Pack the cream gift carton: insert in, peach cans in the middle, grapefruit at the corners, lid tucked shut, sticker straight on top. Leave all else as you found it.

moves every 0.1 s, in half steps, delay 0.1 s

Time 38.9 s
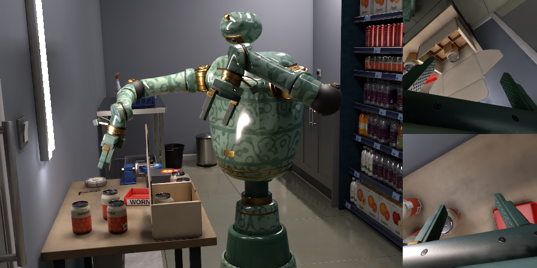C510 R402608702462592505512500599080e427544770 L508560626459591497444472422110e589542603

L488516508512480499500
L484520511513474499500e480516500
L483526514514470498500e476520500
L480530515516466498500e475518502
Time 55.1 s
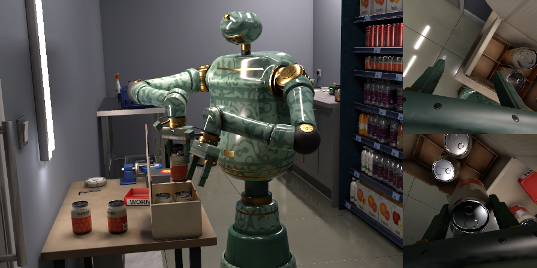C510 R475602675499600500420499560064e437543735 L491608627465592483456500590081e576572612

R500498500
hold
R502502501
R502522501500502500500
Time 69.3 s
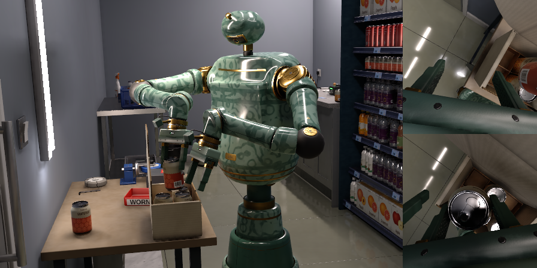C510 R469601639480594474420500561064e442542716 L491608614465592484457500590081e575573598

R487504481495508507500
R493500495
hold
hold
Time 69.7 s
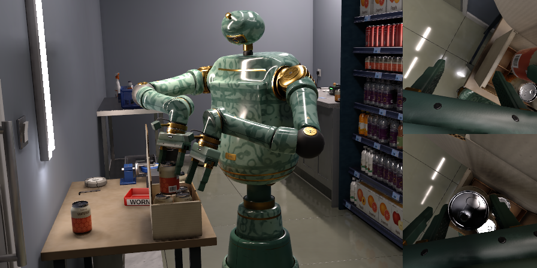C510 R467602638478594473422500562064e443544715 L490608615465592484457500590081e575573599

hold
hold
hold
R501498503
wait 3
R485508500
R471524500
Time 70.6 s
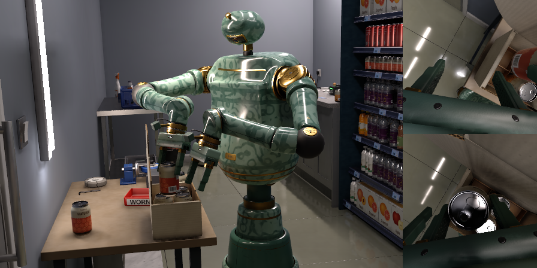C510 R467602638478594473422500562064e443544715 L491608615465592484457500590081e576573599

R475546502
R487562501499500502500
R497570501
R502572501
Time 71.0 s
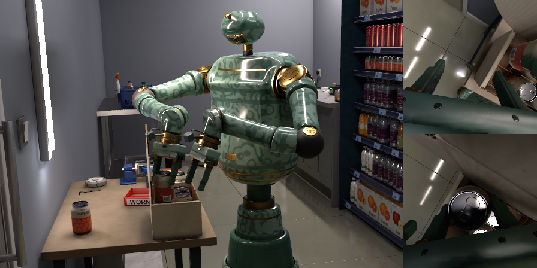C510 R462614638477594473422499562064e444553717 L490608615465592484457500590081e576573599

R502566501
R502558501
R502548501
R502538501
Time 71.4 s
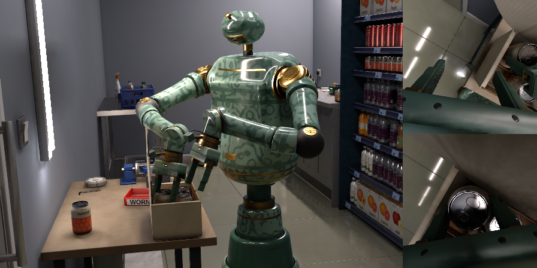C510 R462629638477594473422499562064e447561717 L490608615465592484457500590081e576573599

R502528501
R501518503
hold
R501500503
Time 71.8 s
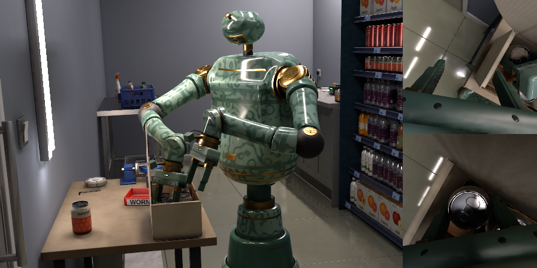C510 R462634638477593473422499562065e448564717 L490608615465592484457500590081e576573599

hold
hold
R502498501
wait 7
R500498500500500500510
R500498500500500500504
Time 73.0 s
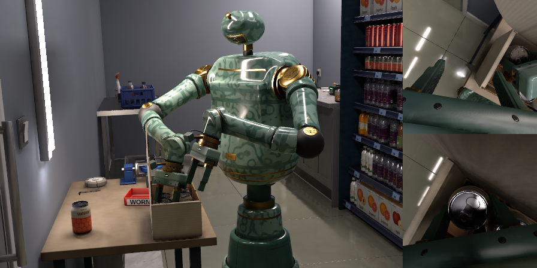C510 R462634638477593473422499562067e448564717 L490608615465592484457500590081e576573599

R501494503
R501474503
R501450503500502500504
R510424502
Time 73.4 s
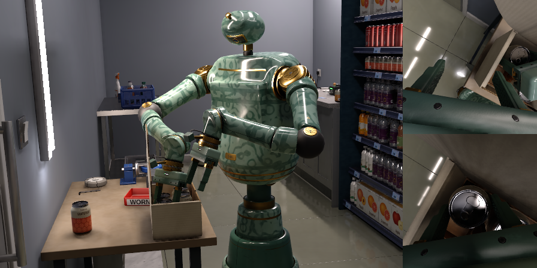C510 R462630638477593473422499562068e447561717 L490608615465592484457500590081e576573599

R522412510501500498505
R526422536501502492500
R522442564502506486500
R512464591505508485500
